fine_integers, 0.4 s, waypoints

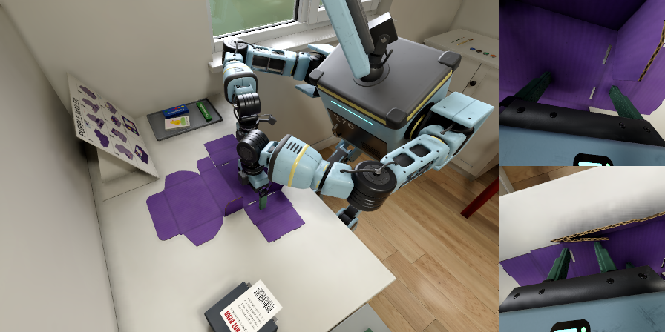R 467 -180 848, 1 6 -100, 12 99 6, 46. L 562 -35 835, 1 0 -100, 11 99 0, 109. Base. Camera 872 386 1512, -40 -56 -72, -81 59 -1
46735,-17953,84765,1940,31233,969,4597,56220,-3521,83481,1748,31316,-4,10929,0,0,0

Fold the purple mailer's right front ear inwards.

49049,-18649,85832,1932,31255,986,4600,56222,-3526,82501,1751,31363,98,10980,0,-6,-1
